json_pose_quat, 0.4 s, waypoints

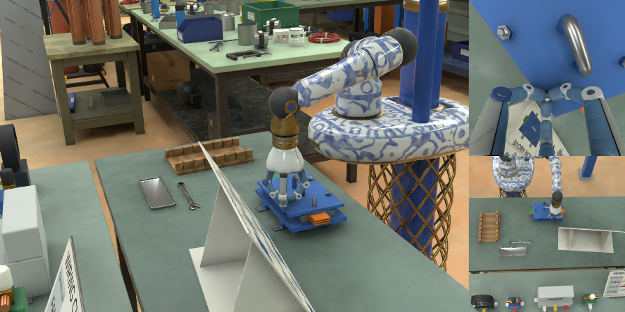R 462 347 64, 2 1 -100, -52 86 0, 7, tips 0 -11 132, 11 5 132, -11 5 133. Base. Camera 968 1516 703, -29 -88 -37, -94 33 -5
{"arm": {"position": [0.462, 0.347, 0.064], "rotation": [0.010, -0.268, 0.963, 0.000], "gripper": 0.007, "thumb": [0.000, -0.011, 0.132], "index": [0.011, 0.005, 0.132], "middle": [-0.011, 0.005, 0.133]}, "base": [0.000, 0.000, 0.000]}

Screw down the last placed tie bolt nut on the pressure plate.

{"arm": {"position": [0.457, 0.349, 0.061], "rotation": [0.005, 0.192, 0.981, 0.006], "gripper": 0.000, "thumb": [0.000, 0.004, 0.122], "index": [-0.010, -0.005, 0.113], "middle": [0.008, -0.006, 0.115]}}
